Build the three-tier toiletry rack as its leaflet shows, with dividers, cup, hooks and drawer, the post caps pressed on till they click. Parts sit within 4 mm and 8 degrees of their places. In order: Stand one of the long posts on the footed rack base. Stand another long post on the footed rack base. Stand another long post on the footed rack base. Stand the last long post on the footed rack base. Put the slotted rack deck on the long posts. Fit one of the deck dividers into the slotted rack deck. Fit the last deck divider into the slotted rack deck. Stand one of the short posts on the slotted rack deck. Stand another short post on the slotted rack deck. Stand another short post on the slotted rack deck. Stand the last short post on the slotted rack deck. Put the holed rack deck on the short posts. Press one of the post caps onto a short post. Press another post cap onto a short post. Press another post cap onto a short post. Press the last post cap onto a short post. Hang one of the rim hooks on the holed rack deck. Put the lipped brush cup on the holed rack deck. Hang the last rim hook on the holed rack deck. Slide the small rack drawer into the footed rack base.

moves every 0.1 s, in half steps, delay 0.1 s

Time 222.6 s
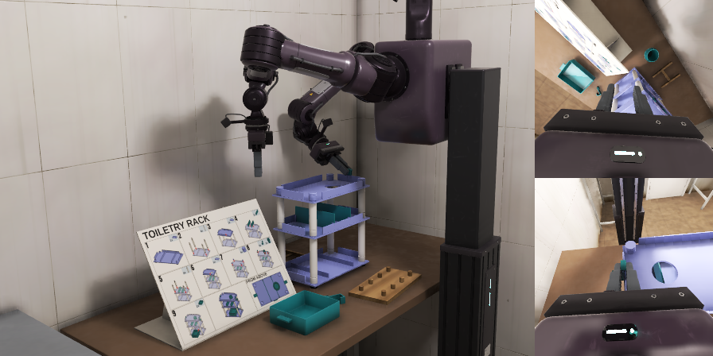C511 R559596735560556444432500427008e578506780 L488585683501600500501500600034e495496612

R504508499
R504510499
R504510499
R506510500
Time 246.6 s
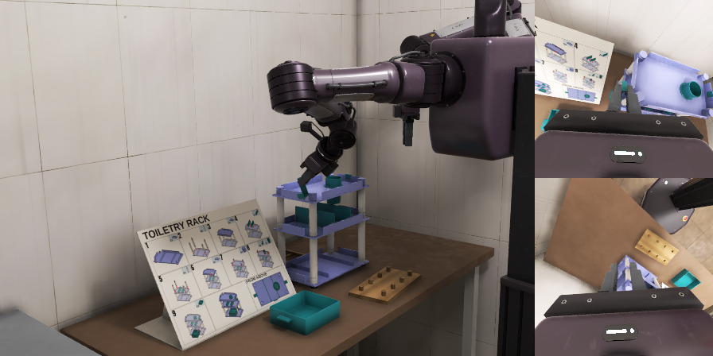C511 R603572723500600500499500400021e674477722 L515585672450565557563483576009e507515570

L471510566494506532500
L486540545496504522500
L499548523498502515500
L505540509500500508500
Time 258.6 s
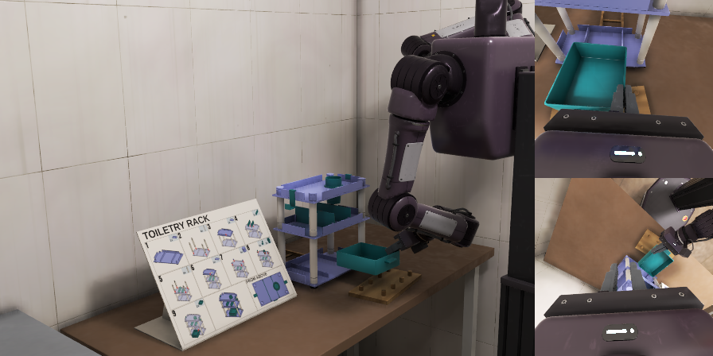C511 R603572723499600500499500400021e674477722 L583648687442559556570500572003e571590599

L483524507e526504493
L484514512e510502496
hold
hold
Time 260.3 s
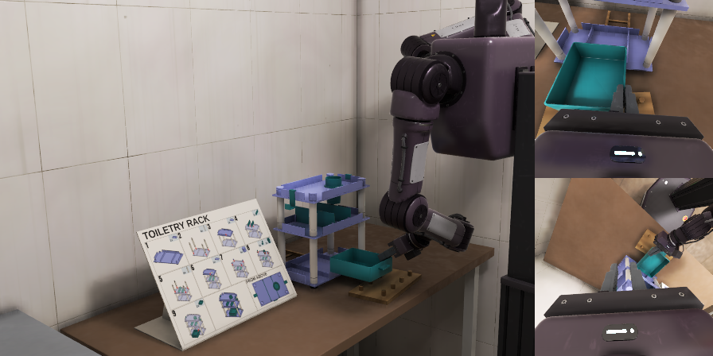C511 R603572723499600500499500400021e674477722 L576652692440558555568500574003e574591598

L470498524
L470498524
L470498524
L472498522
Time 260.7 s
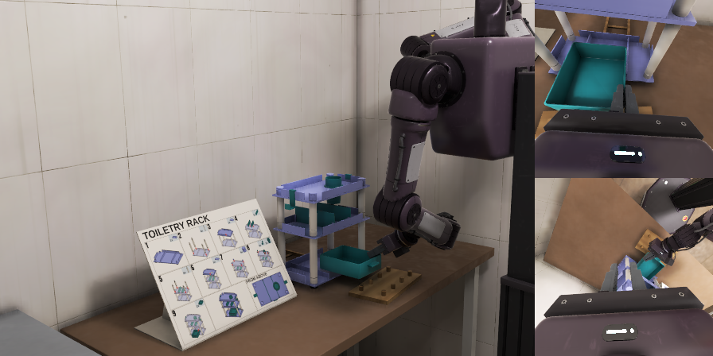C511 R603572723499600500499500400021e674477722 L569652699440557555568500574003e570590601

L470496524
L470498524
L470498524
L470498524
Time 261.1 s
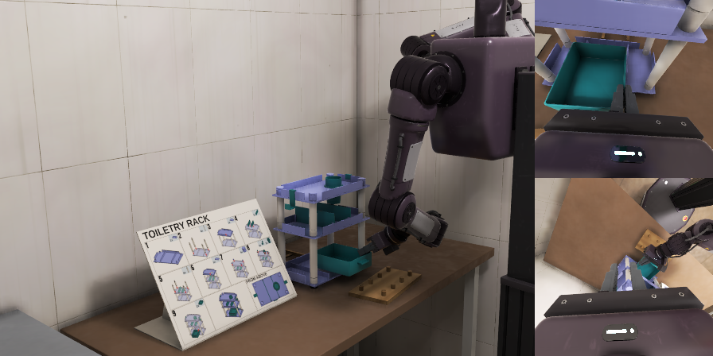C511 R603572723499600500499500400021e674477722 L562652705440557555568500574003e568589604

L472500522
L476504521
L482514516
L490522506
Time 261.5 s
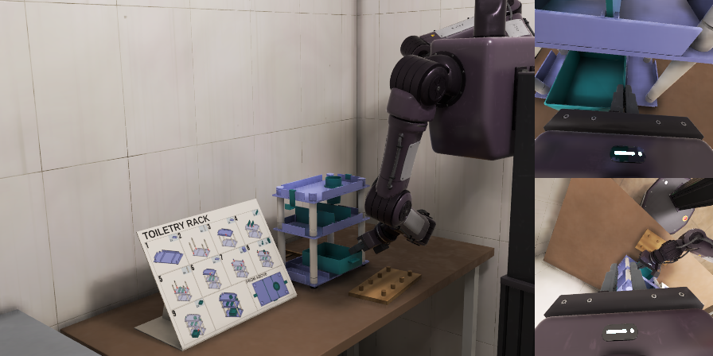C511 R603572723499600500499500400021e674477722 L557653709440557555568500574003e566588606

L497516500
hold
hold
hold
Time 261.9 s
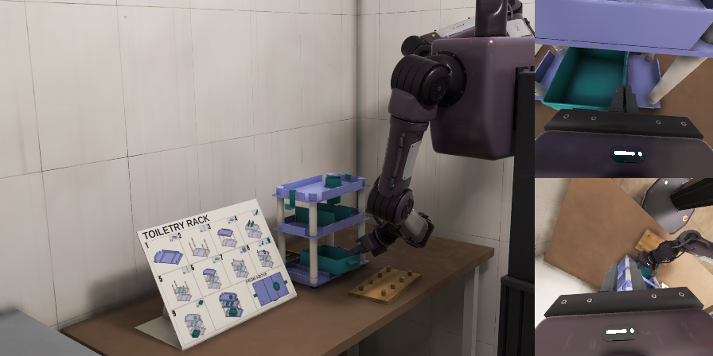C511 R603572723499600500499500400021e674477722 L556655710438557554567503574003e568588608

L500498497506502495500
L500492497508502491500
L500488497
L503490497
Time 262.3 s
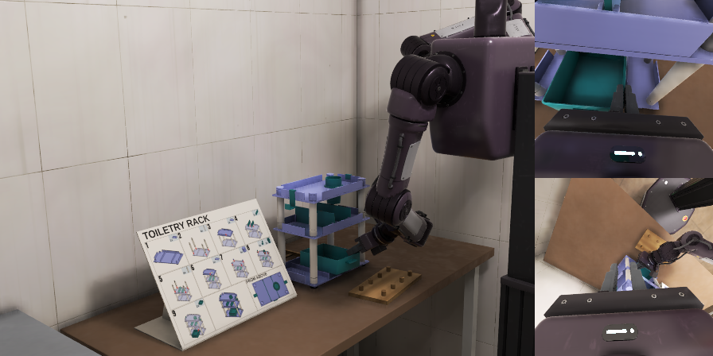C511 R603572723500600500499500400021e674477722 L556653710440557556568499573003e566588606

L503494497
hold
hold
hold
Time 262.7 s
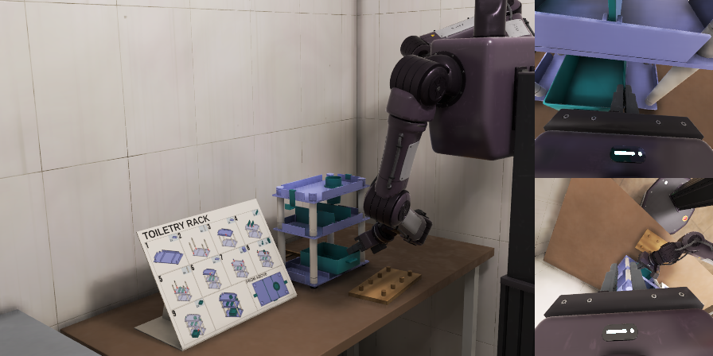C511 R603572723499600500499500400021e674477722 L556653710441557556568498573003e566588606

hold
L500498497
hold
hold
hold
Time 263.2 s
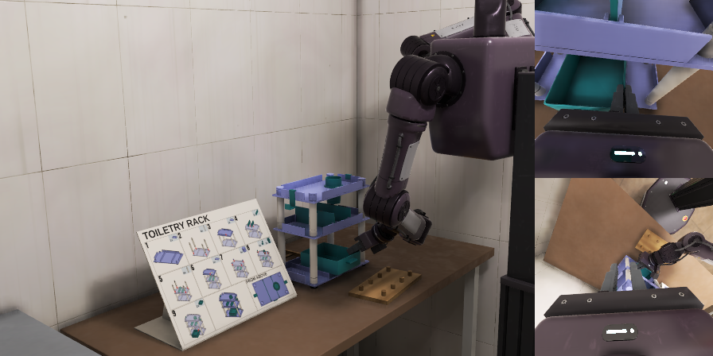C511 R603572723499600500499500400021e674477722 L556653710441558557568497573003e565588605

L500498497500502503500
L499500499497502505500
L499502499497500505500
L500504500
L500506497
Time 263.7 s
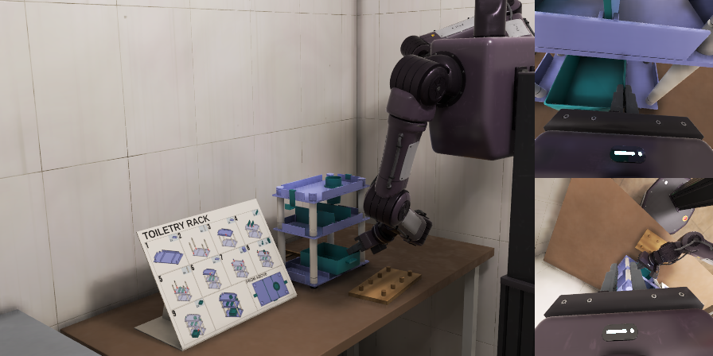C511 R603572723499600500499500400021e674477722 L556653710440557556569500573003e566588606

L500506497
L499508499
L499508499
L499504499
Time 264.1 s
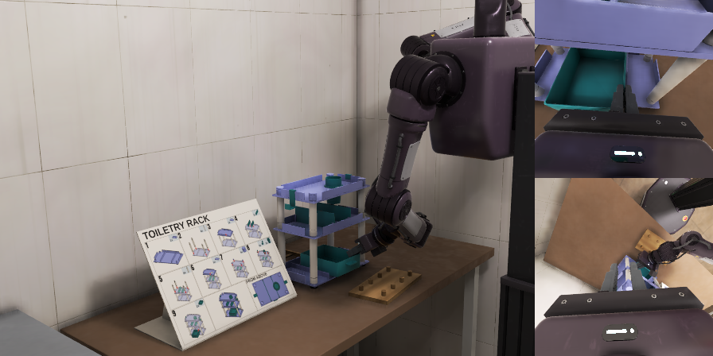C511 R603572723499600500499500400021e674477722 L556656710440557556568500573003e567588607

L500502497
hold
hold
hold
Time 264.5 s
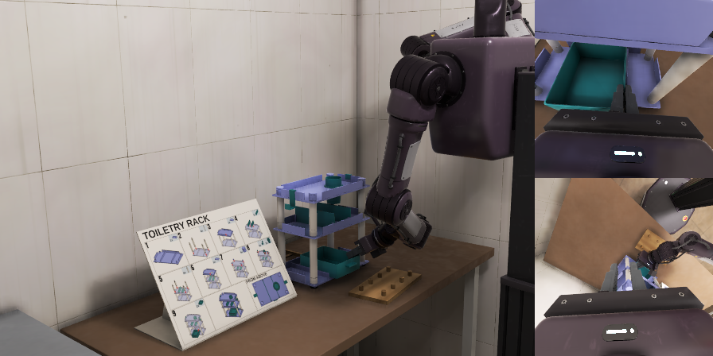C511 R603572723499600500499500400021e674477722 L556656710440557556569500573003e567588607

L488498508
L479498519
L476496521
L479498516
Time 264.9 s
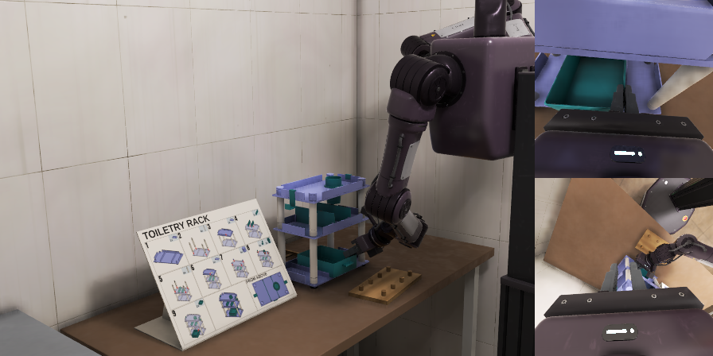C511 R603572723499600500499500400021e674477722 L553656714440557556568500573003e566588610

L484498512
L487496509
hold
L497498500
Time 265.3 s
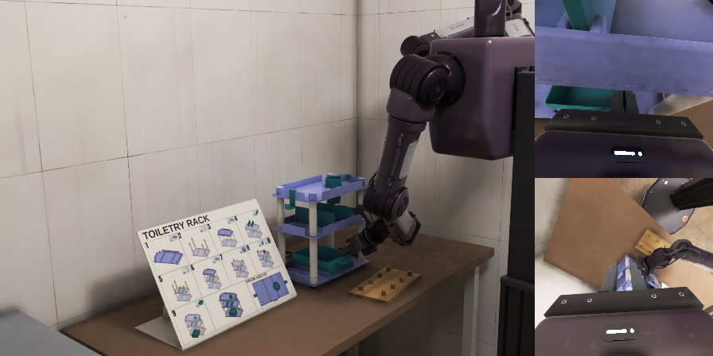C511 R603572723499600500499500400021e674477722 L550656716440558556568501573003e566587611

L497498500
hold
L497498500501500501520
hold
hold
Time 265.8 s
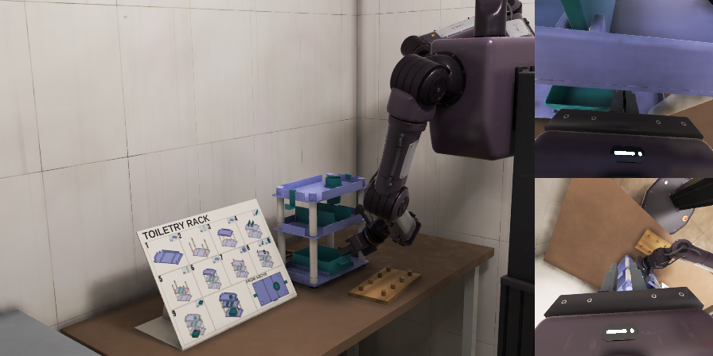C511 R603572723499600500499500400021e674477722 L550657716440557556568500573003e566587611

hold
hold
hold
L503496495
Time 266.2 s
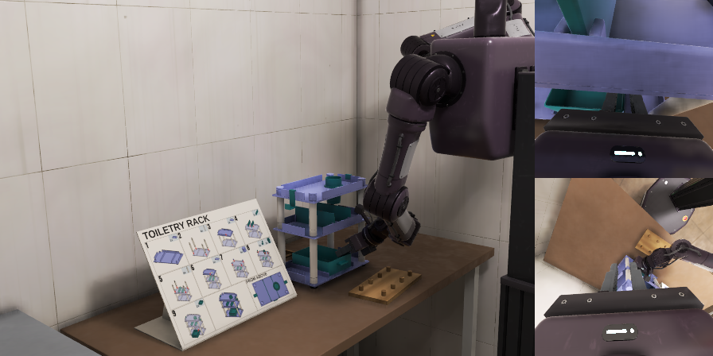C511 R603572723500600500499500400021e674477722 L550656717440557556568501573023e566587612

L517484483
L530470468
L539460457
L548454452500500500528
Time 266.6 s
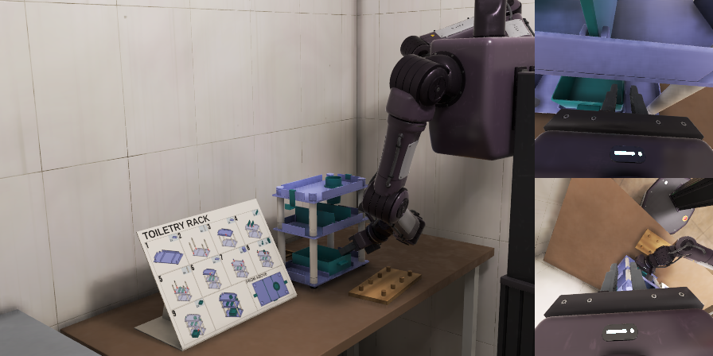C511 R603572723499600500499500400021e674477722 L554652712440557556569501573023e565588607

L550450451
L548452452
L538464461
L527472473
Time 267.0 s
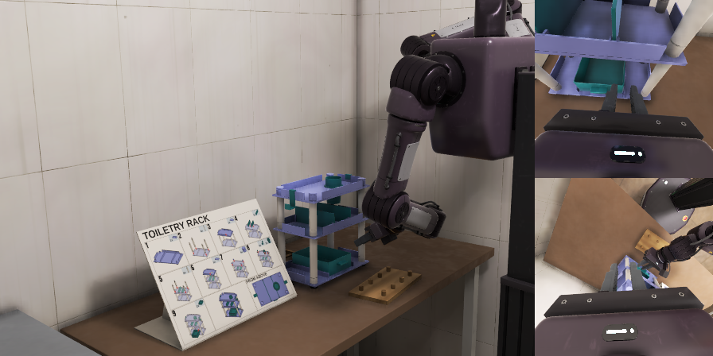C511 R603572723499600500499500400021e674477722 L565642702440557556569500573035e565589602

L514484485
hold
hold
hold
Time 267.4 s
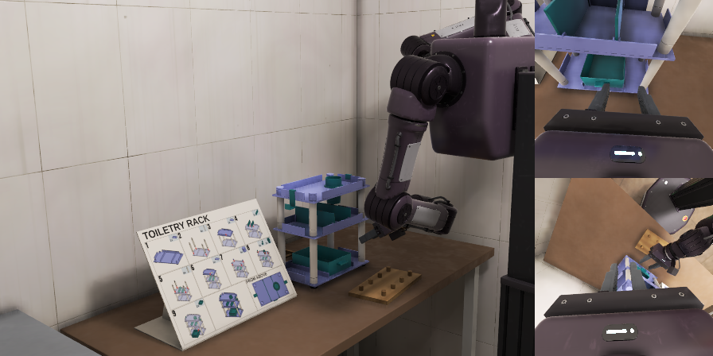C511 R603572723499600500499500400021e674477722 L568639700440557556569501573051e566589602

hold
hold
hold
hold
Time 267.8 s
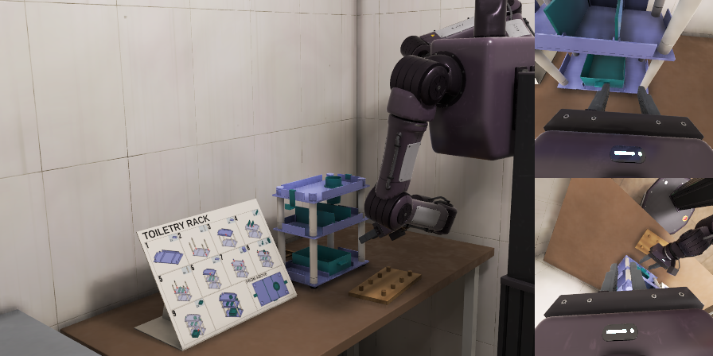C511 R603572723499600500499500400021e674477722 L568639700440557556568501573051e566589602

hold
hold
hold
hold
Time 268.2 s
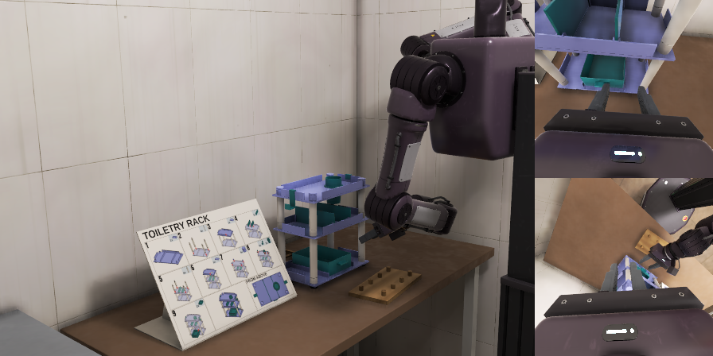C511 R603572723499600500499500400021e674477722 L568639700440557556568501573051e566589602

done
